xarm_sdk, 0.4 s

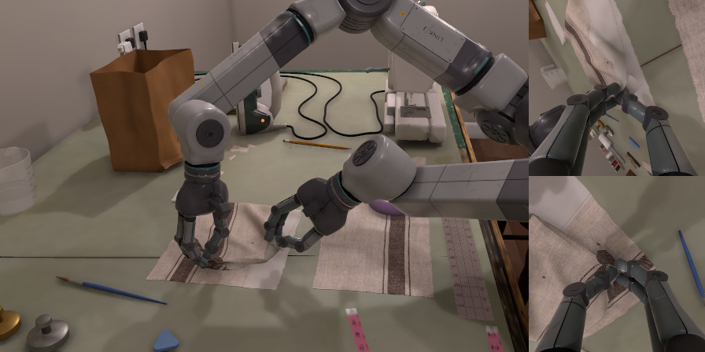R 702 -455 25, 13 1 -99, 99 4 13, 0, tips 0 -7 146, 12 5 147, -12 6 147. L 589 -384 55, 40 -62 -67, -4 72 -69, 0, tips 0 5 147, 12 -4 147, -12 -6 148. Camera 1016 283 564, -47 -76 -44, -83 55 -6
right.set_servo_cartesian([701.6, -455.3, 25.2, 172.6, -0.3, 92.5])
right.set_gripper_position(0)
right.move_thumb(0.0, -7.1, 146.2)
right.move_index(11.5, 5.1, 147.5)
right.move_middle(-11.5, 5.8, 147.0)
left.set_servo_cartesian([589.0, -384.3, 55.2, -134.0, 15.2, -161.4])
left.set_gripper_position(0)
left.move_thumb(0.0, 5.3, 146.6)
left.move_index(11.5, -3.8, 147.3)
left.move_middle(-11.5, -5.5, 147.9)

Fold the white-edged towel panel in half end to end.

right.set_servo_cartesian([701.4, -455.4, 25.0, 172.6, -0.3, 92.5])
right.move_thumb(0.0, 8.4, 138.6)
right.move_index(11.5, -7.3, 141.7)
right.move_middle(-11.5, -5.5, 141.7)
left.set_servo_cartesian([585.8, -387.9, 55.3, -138.9, 27.4, -174.7])
left.move_thumb(0.0, -7.6, 140.7)
left.move_index(11.5, 5.8, 143.1)
left.move_middle(-11.5, 5.6, 142.5)
